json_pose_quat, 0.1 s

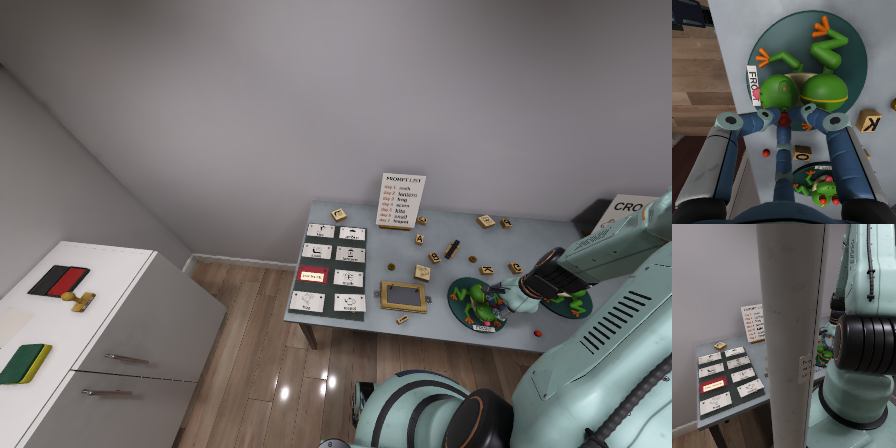R 306 -240 79, 0 0 -100, 87 -50 0, 11, tips 0 -13 145, 12 7 145, -12 7 145. Base. Camera 42 218 768, 61 7 -79, 11 -99 0
{"arm": {"position": [0.306, -0.240, 0.079], "rotation": [0.000, -0.866, -0.500, 0.001], "gripper": 0.011, "thumb": [0.000, -0.013, 0.145], "index": [0.012, 0.007, 0.145], "middle": [-0.012, 0.007, 0.145]}, "base": [0.000, 0.000, 0.000]}

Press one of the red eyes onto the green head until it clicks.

{"arm": {"position": [0.306, -0.240, 0.074], "gripper": 0.014, "thumb": [0.000, 0.009, 0.131], "index": [-0.016, -0.010, 0.123], "middle": [0.016, -0.009, 0.123]}}
